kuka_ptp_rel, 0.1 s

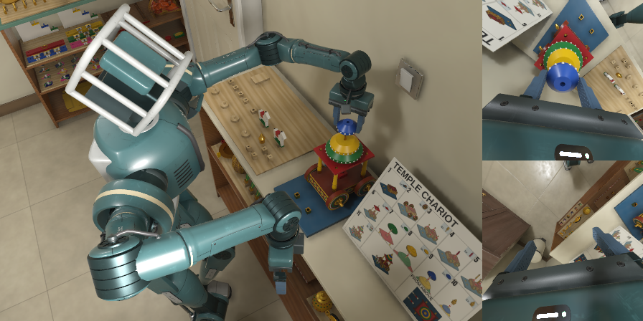R joints -22 135 28 113 -51 74 -143, 392 -277 345, 0 0 -100, 0 100 0, 110. L joints 96 31 -80 72 91 -104 105, 554 191 317, 0 -1 -100, -89 45 0, 59. Torso joints 443. Base. Camera 432 -731 1238, -14 64 -76, 99 11 -9

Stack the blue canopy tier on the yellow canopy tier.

L: PTP_REL {A1 -0.16, A2 0.01, A3 -0.03, A4 0.05, A5 -0.09, A6 0.15, A7 0.01}
L: GRIP(48.0)
